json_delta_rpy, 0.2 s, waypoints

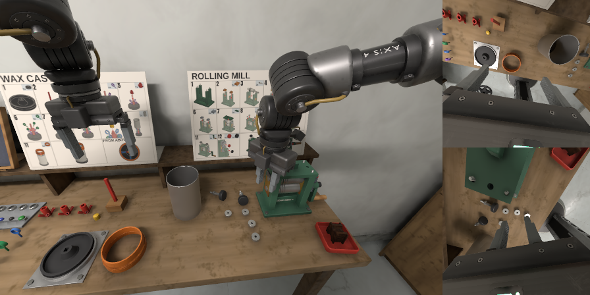R 473 -168 170, 0 -1 -100, -83 -56 0, 34. L 486 227 293, 0 0 -100, 0 -100 0, 110. Base. Camera 139 -8 498, 85 -8 -52, -10 -100 0

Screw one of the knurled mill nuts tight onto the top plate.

{"right": {"position": {"x": -13.5, "y": 24.4, "z": -58.1}, "rotation": {"roll": 0.6, "pitch": 0.4, "yaw": 16.0}}, "left": {"position": {"x": 0.3, "y": -0.4, "z": 0.0}}}
